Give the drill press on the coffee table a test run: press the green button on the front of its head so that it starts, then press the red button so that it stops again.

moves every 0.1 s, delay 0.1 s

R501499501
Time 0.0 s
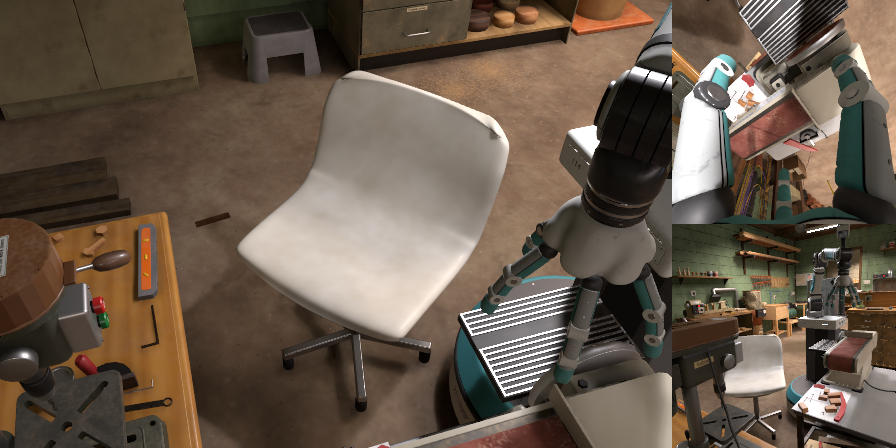C545 R560638356500600500528500404158t500410647i585472647m553573647r447573647l415472647e616567440

Rt500508503i496502502m498497502r503497502l504502502
Rt500537510i482508507m488484507r512485507l518508507
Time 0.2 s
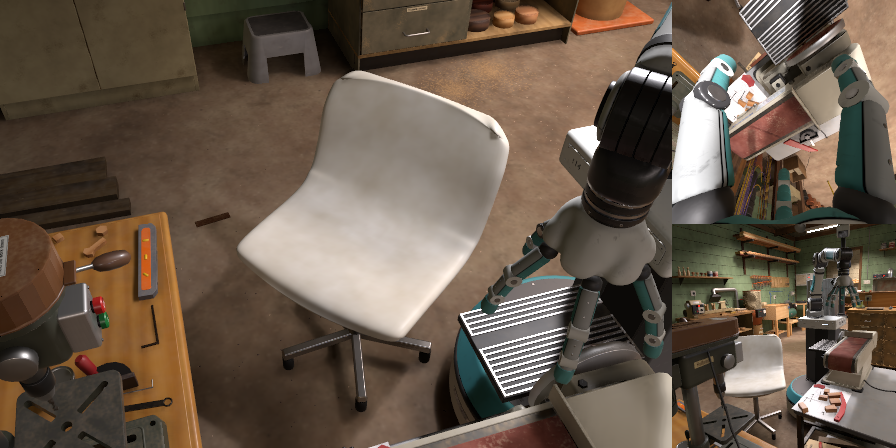C545 R560638356500600500528500404158t500410647i585472647m553573647r447573647l415472647e616567440

Rt500569507i461516510m475467510r526467510l538517510
Rt500589489i451519507m468457507r533459507l548521507
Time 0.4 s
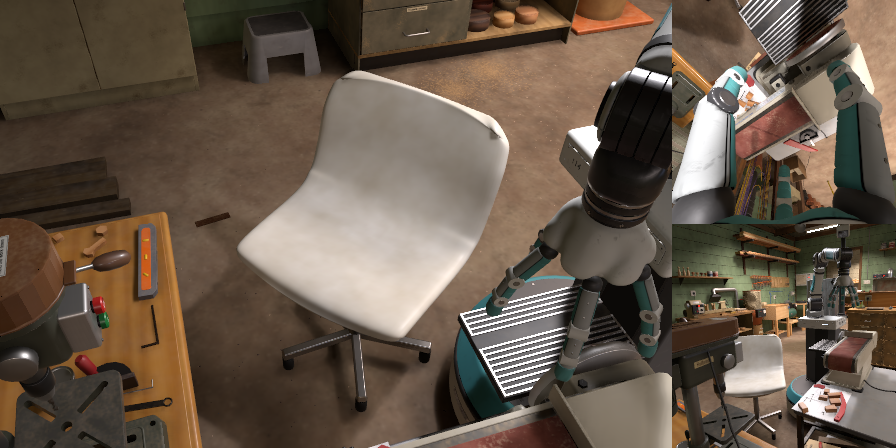C545 R560638355500600500528500404115t500447657i569479653m542558653r458559653l431480653e616567440

Rt500575476i455517502m471461502r530462502l544519502
Rt500543479i473510499m483476499r518477499l527511499
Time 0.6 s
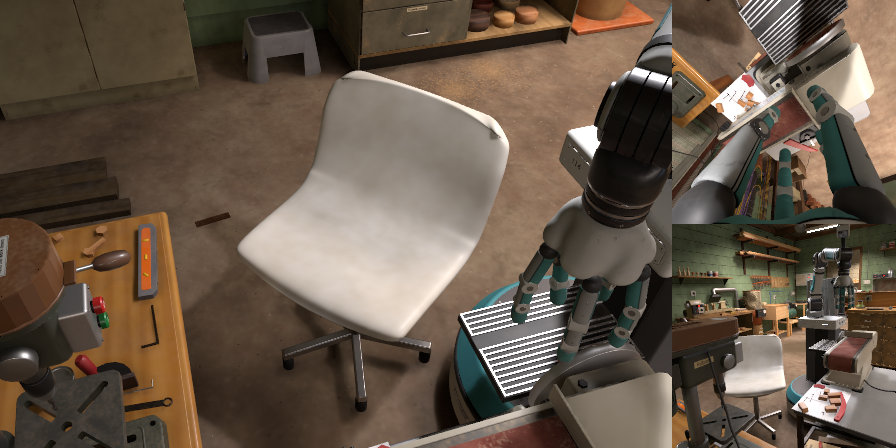C545 R560638356500600500528500404040t500505645i539491657m523532657r479533657l460493657e616567440

Ri492504499m495493499r505493499l508504499
Rt500505496i498501499m499498499r501498499l503501499
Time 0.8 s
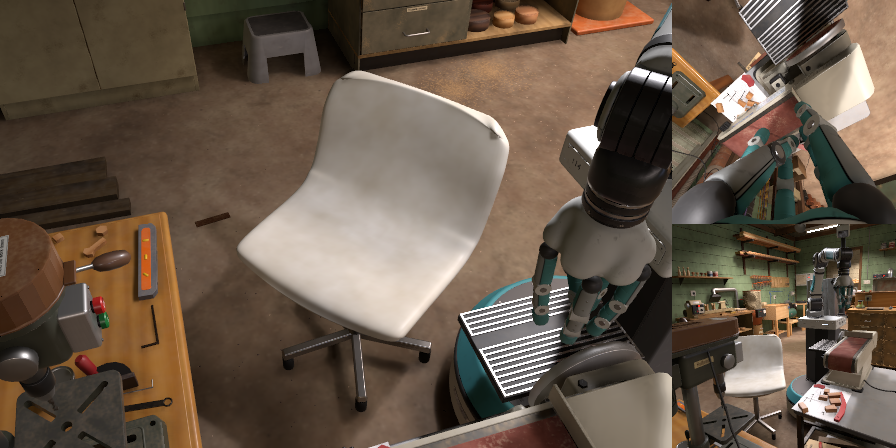C545 R560638356500600500528500404035t500519635i528495656m516523656r485525656l471497656e616567440

Rt500496502i491502491m498497491r505492491l510501491
Rt500491506i493499474m497495475r502494475l508497475
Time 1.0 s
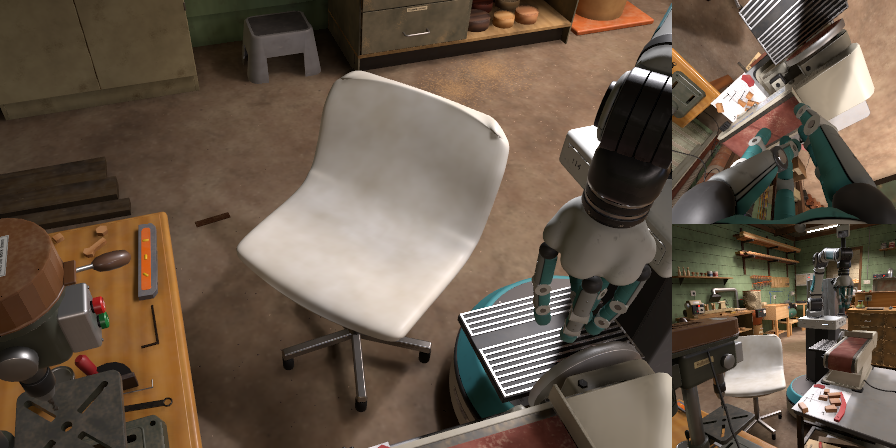C545 R560638356500600500528500404035t500522633i528496655m516522655r486524655l472497655e616567440

Rt500482511i500496458m501500458r497499458l501494458
Ri505495466m504505464r495505464l495494465
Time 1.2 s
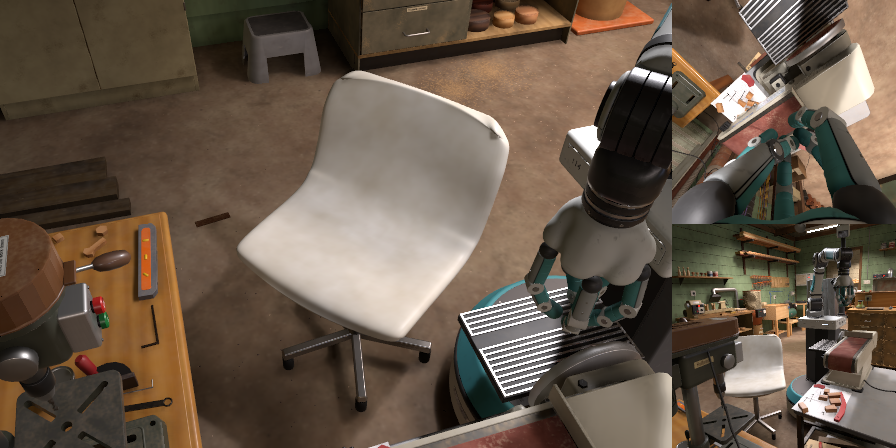C545 R560638356500600500528500404022t500516637i517496630m513516632r487515632l483496630e616567440

Rt500487508i508496482r497506477l492496478
Rt500493504r499504492l494498493
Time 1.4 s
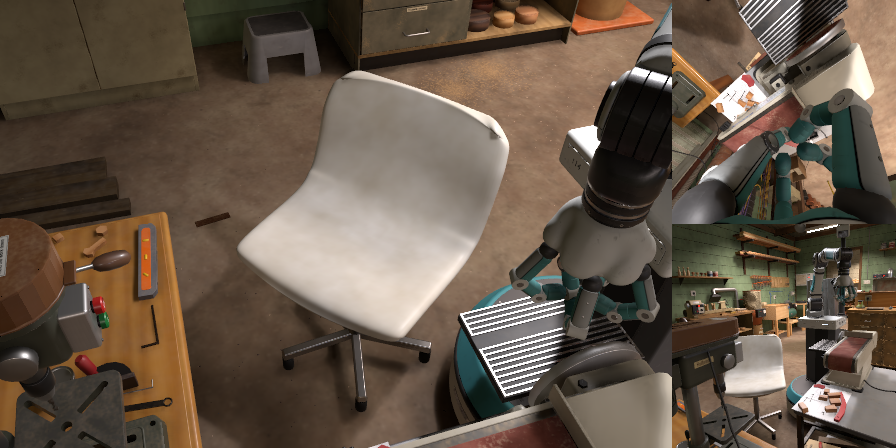C545 R560638356500600500528500404020t500504644i522493613m515520611r485519612l478493611e616567440

Ri504499497m501502497r499502497l496499497
Ri502499496
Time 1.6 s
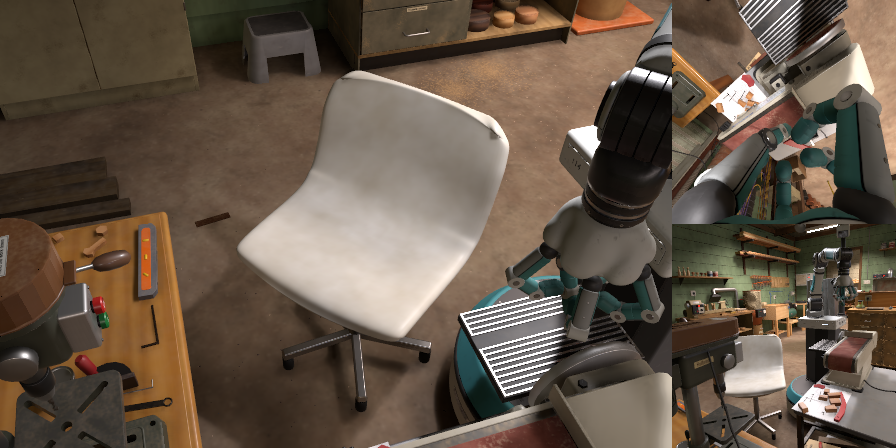C545 R560638356500600500528500404020t500502646i524492612m516521610r485521609l476492609e616567440

R493501505498500501500r499501499
R483505510494501503500
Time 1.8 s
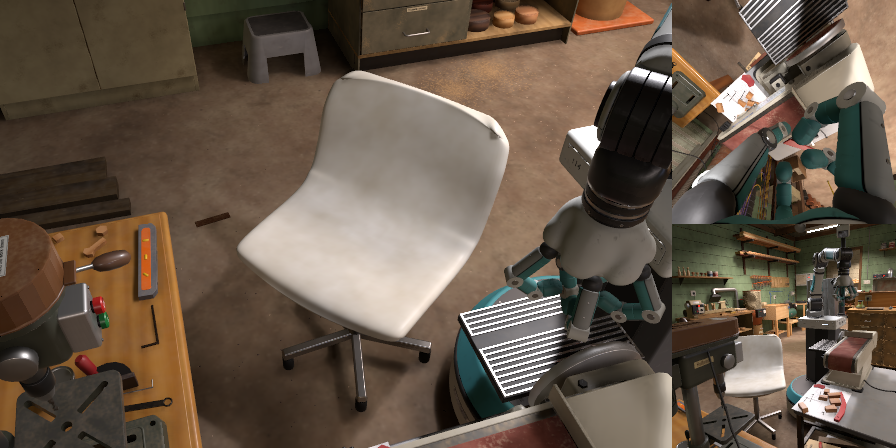C545 R560638356500600500528500404020t500501646i525492609m516522608r485521609l474492608e616567440

R472509515491502505500
R463512518488502507500
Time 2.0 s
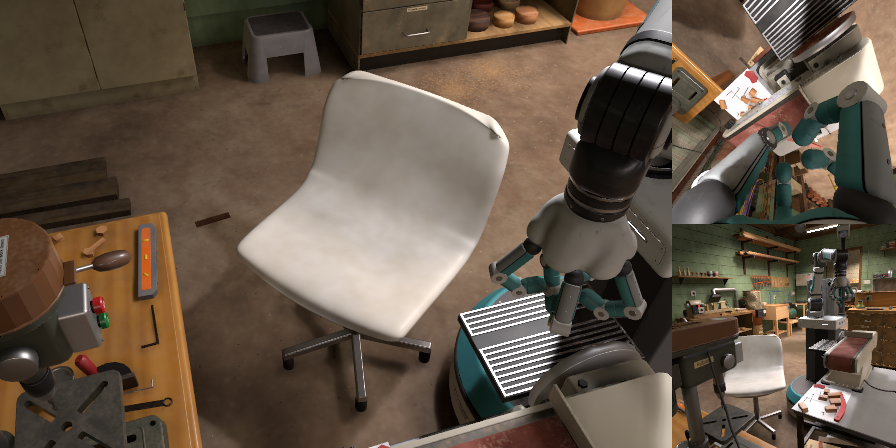C545 R555640358497600494527495404020t500500646i526491608m516522608r484522608l474492608e616566442

R458514519487502509500
R457514520488502511500
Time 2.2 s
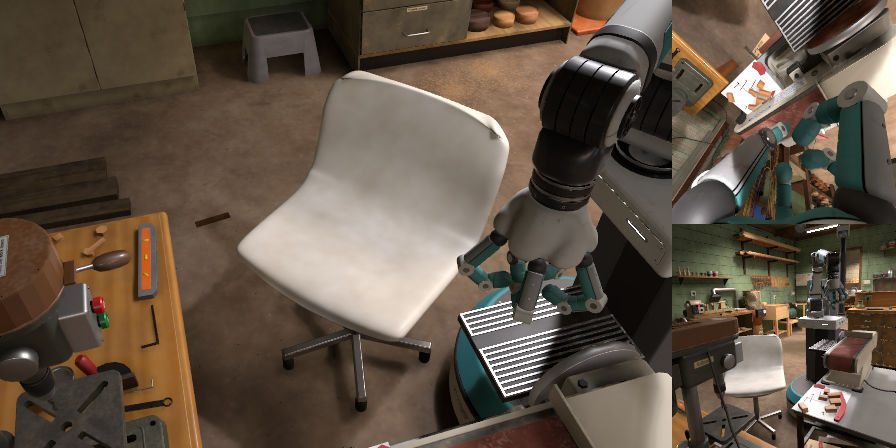C545 R545643361491599485526488404020t500500646i526491608m516522608r484522608l474492608e616565446

R457514519489502512500
R458515519490502512500
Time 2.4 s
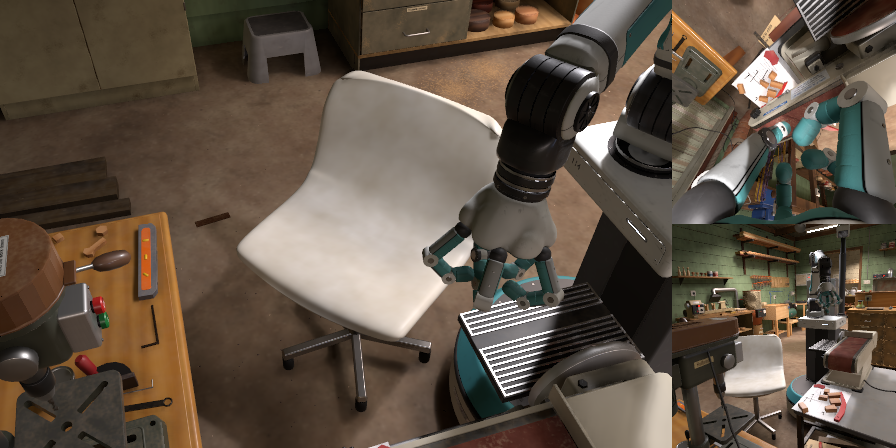C545 R533647366481595475526480405020t500500646i526491608m516522608r484522608l474492608e616564451

R458515519491503513500
R457514518491503514500
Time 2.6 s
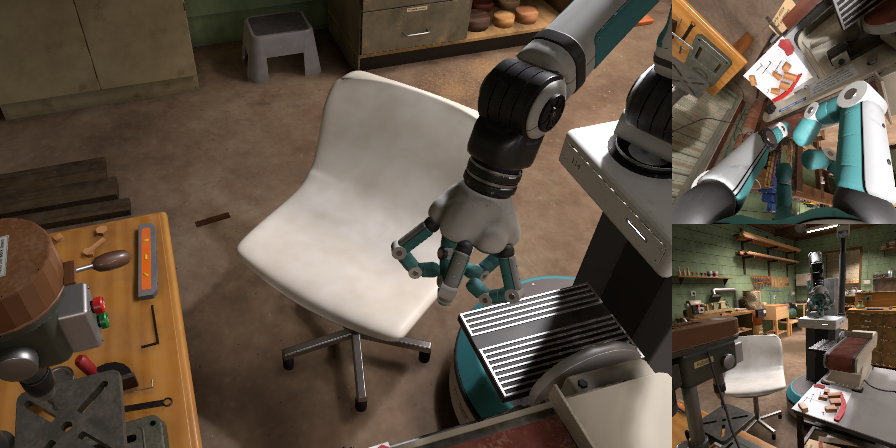C545 R526650369475592470526477406020t500500646i526491608m516522608r484522608l474492608e616564452

R457514517492502515500
R457515517493502516500
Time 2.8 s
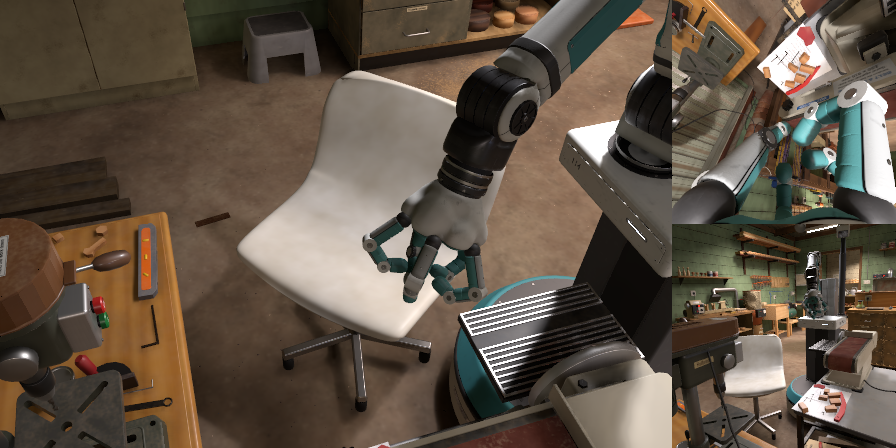C545 R516653373465587465527474407020t500500646i526491608m516522608r484522608l474492608e614564453

R457515517495503516500
R457515516496503516500
